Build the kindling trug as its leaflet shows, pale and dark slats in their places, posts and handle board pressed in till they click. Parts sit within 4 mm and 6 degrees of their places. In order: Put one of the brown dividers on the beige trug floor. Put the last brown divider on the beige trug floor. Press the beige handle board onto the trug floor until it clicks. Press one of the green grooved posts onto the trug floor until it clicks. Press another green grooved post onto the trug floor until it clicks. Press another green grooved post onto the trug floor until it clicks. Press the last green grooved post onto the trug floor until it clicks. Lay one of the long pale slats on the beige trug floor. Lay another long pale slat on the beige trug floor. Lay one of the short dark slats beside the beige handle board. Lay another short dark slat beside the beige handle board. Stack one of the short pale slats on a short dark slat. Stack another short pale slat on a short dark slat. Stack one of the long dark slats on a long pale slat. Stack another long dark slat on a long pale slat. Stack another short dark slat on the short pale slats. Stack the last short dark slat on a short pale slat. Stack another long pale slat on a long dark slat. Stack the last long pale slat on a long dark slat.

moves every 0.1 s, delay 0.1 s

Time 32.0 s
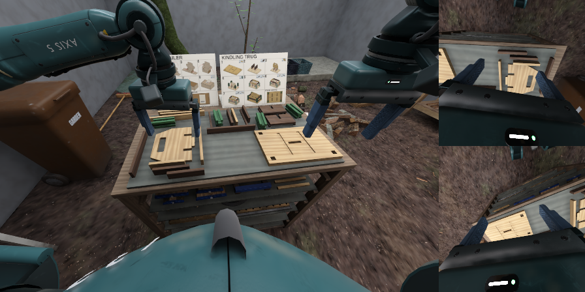C545 R560550306500600501400500505110e621508263 L471563323500600500400500504110e401521301 E502545

hold
B500499501
B501497503
B501493505
B502489508
B502486511
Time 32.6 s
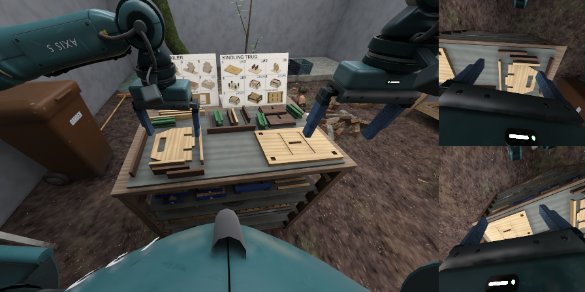C545 R561549306500600501400500505110e621508263 L471563323500600500400500504110e402521301 E502545

B503483513
B504480515
B504477518
B505475520
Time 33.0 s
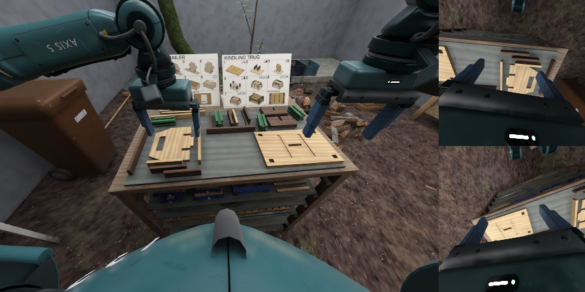C545 R561549306500600501400500505110e621508263 L471563323500600500400500504110e402521301 E502545

B505472522
B506470524
B506468525
B507466527
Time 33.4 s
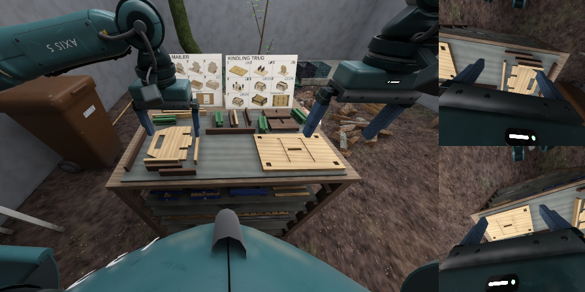C545 R560549306500600501400500505110e621508263 L471563323500600500400500504110e401521301 E502545

B507464528
B507463529
B507463529
B507462530
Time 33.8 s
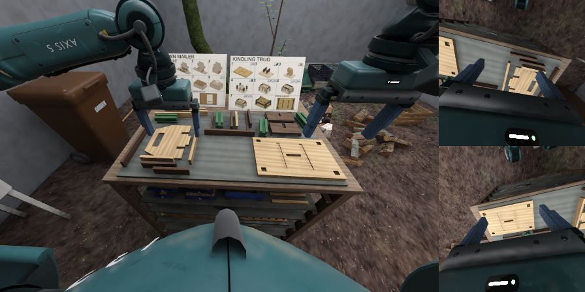C545 R560550306500600501400500505110e622508265 L471563323500600500400500504110e402521300 E502545

B508462530
B508462530
B507462530
B507463529
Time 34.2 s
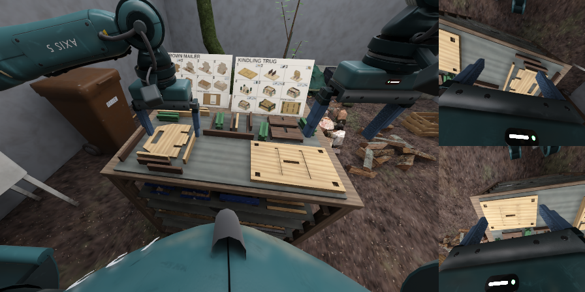C545 R560550306500600501400499505110e621508263 L471563323500600500400500504110e401521301 E502545

B507464528
B507465528
B507466527
B506468525
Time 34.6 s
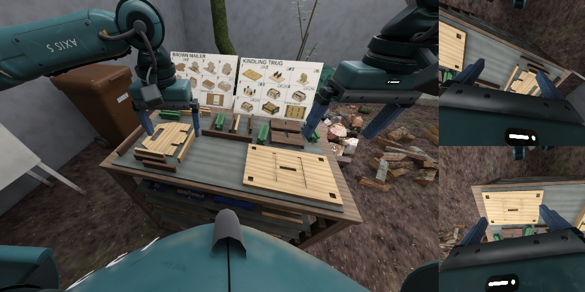C545 R560550306500600501400499505110e621508263 L471563323500600500400500504110e401521301 E502545

B505470523
B505472522
B505475520
B504478517
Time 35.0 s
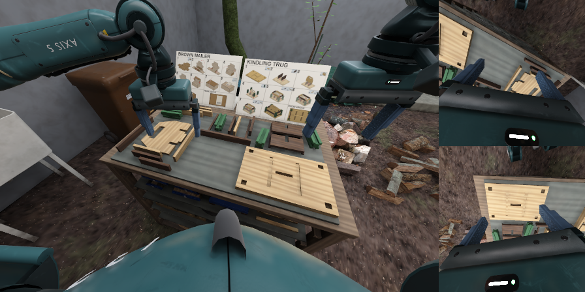C545 R560550306500600501400499505110e621508263 L471563323500600500400500504110e401521301 E502545

B504481515
B503484513
B502487510
B502490508
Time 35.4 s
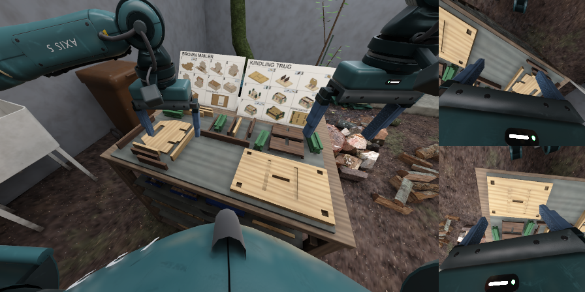C545 R560550306499600501400499505110e621508263 L471563323500600500400500504110e401521301 E502545

B501493505
hold
hold
hold
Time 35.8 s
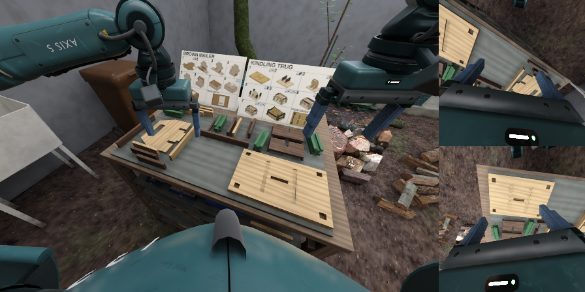C545 R560550306499600501400499505110e621508263 L471563323500600500400500504110e401521301 E502545

hold
hold
hold
hold
E497499
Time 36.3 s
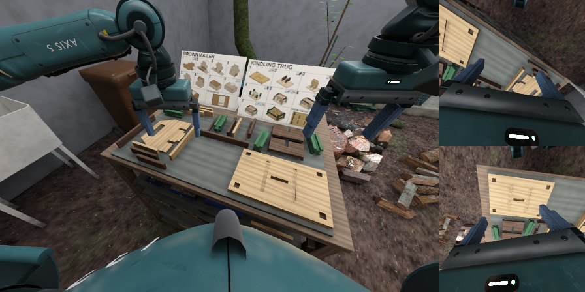C545 R560550306500600501400499505110e621508263 L471563323500600500400500504110e401521301 E502545

E484496
E469493
E465492
hold
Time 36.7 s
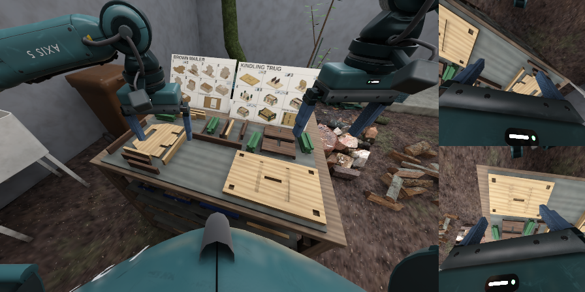C544 R554550311499600501400499498110e618509272 L464563321500600500400500497110e396521293 E498544

hold
hold
hold
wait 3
R501510517503502500460
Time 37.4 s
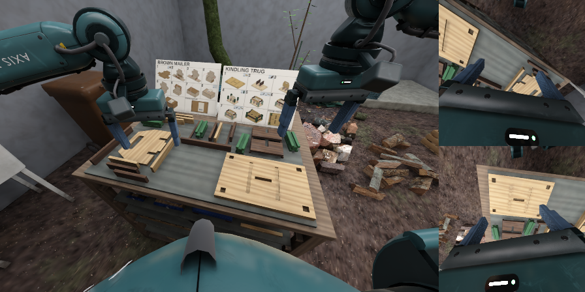C543 R549550314499600501400499491110e615509279 L458564318500600500400500490110e392522286 E494543

R502521535507504499460
R504528544508504499460
R504529547509504499467e494507512
R504529548510505499500e492506513
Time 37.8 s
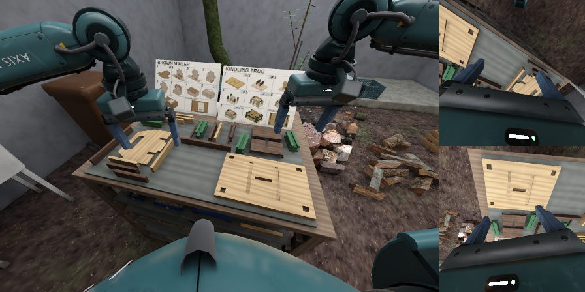C543 R550559329500600510400501497087e613512284 L458564318500600500400500490110e392522286 E494543

R503528548511505499500e491506514
R503529549511505499500
R504529549510505499500
R504529549510505499500
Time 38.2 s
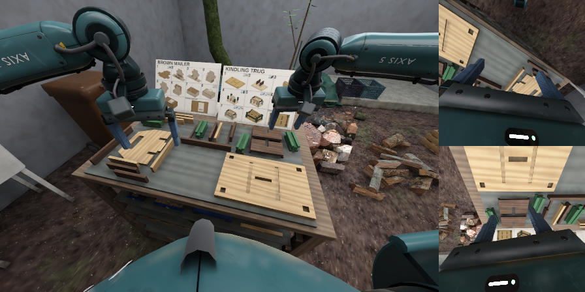C543 R552572350503597524400502505067e608516292 L458563318500600500400500490110e392522286 E494543

R503528548511505499500
R503528548511505499500
R504528549510505499500e482512518
R504528549510505500500e480512518
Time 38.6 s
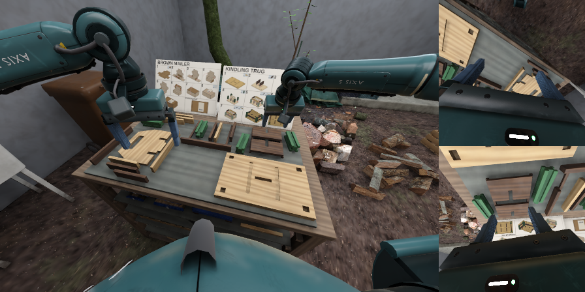C543 R554584371507592537401503513067e601521300 L458563318500600500400500490110e392522286 E494543

R503528548511505500500
R503527548511504499500
R503526546510504499500
R503523541509504499500
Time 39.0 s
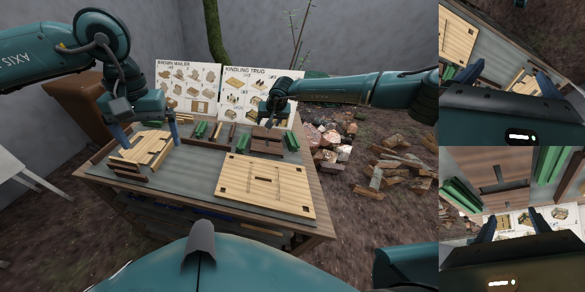C543 R555595390511587548402501520067e594527306 L458564318500600500400500490110e392522286 E494543

R502519533507503499500
R501510519504502500500
hold
R500499501501500500500
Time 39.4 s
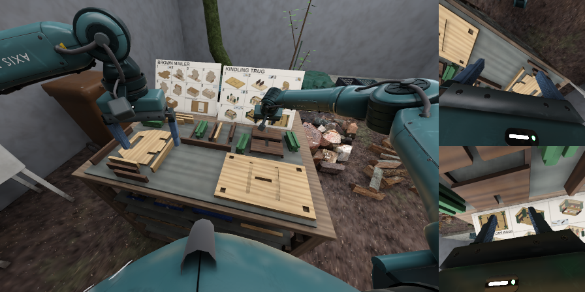C543 R556603403514582555403500525067e585535311 L458564318500600500400500490110e392522286 E494543

hold
R499502501
R495508503
R490515504500500501500
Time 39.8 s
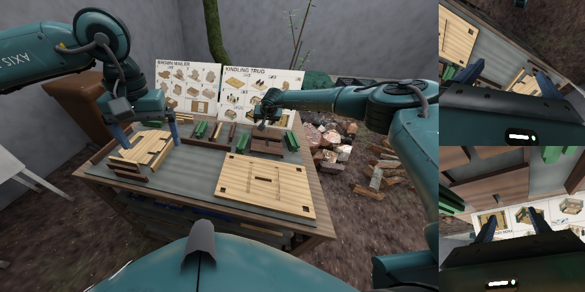C543 R556603404514582556403500525067e585535312 L458564318500600500400500490110e392522286 E494543

R492520503
R497522501
R500520500
R500516500
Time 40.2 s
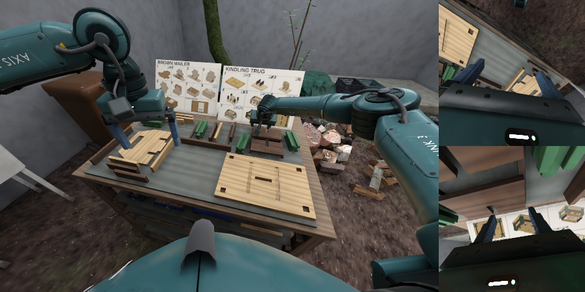C543 R553611405513582556403499525067e581540313 L458564318500600500400500490110e392522286 E494543

R500509500
hold
hold
R500500500500500500460
R500500500500500500460
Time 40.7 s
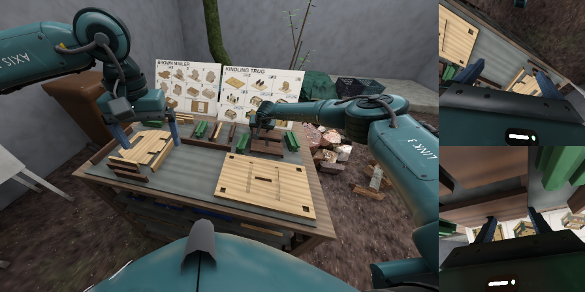C543 R553615405513582556403499525067e580542314 L458564318500600500400500490110e392522286 E494543

R500500500500500500460
R500500500500500500490
R500499500500500500490
R500490500500500500490
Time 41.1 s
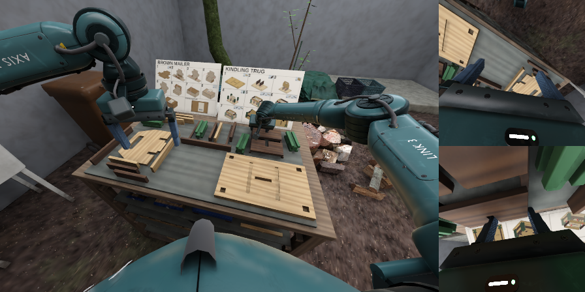C543 R553615405513582556403499525063e580542314 L458564318500600500400500490110e392522286 E494543

R500480500
R500474500
R501474500
R500483500
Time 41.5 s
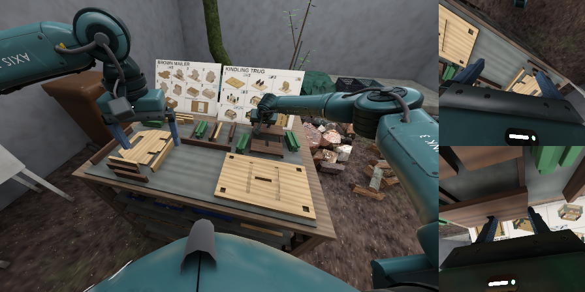C543 R553607405513582556403499525063e581539313 L458564318500600500400500490110e392522286 E494543

hold
hold
hold
R497490497499502503500 L500500500500500500460
R494481493497505506500 L500500500500500500460
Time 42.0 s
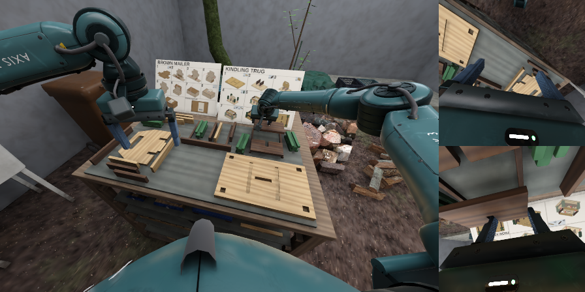C543 R553604405513582556403499525063e582536313 L458564318500600500400500490110e392522286 E494543

R490483488495510511500 L500500500500500500460
R486492484494513515500 L500500500500500500460
R482497481492516518500 L500500500500500500460
R480497478490518520500 L500500500500500500460
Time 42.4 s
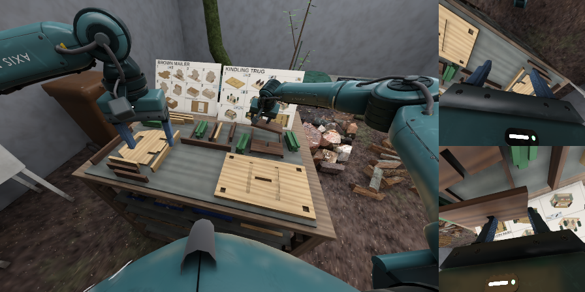C543 R549598400507587549409486538063e585533311 L458564318500600500400500490078e392522286 E494543

R477496474488520521500e505497498 L500500500500500500465
R475495472486523522500e505498498
R474495471484525521500e504499498
R473495470483526521500
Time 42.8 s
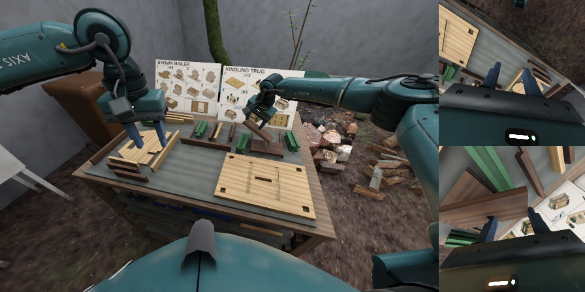C543 R539596389490594534433469567063e587533310 L458564318500600500400500490042e392522286 E494543

R472494469482526520500
R473494469480526519500
R473495470479527518500
R473495471478527516500
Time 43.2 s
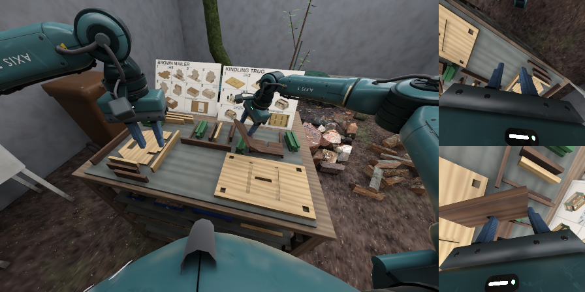C543 R527593376471594515474477594063e589534309 L458564318500600500400500490034e392522286 E494543

R474493472477526515500
R475493473476525514500
R476494474474525513500e504505498
R476493475473525512500e504505498
